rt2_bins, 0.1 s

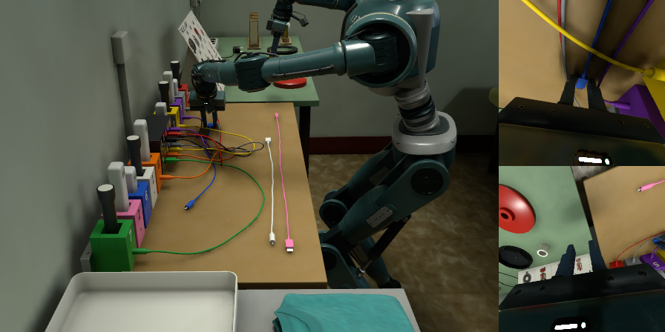R 433 -330 180, 22 3 -98, -15 99 0, 26. L 574 -2 15, 7 -34 -94, 98 21 0, 22. Base. Camera 23 1534 638, 24 -87 -43, -97 -25 -2

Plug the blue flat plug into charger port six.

0 128 128 128 128 128 128 194 128 128 128 128 128 128 204 128 128 128
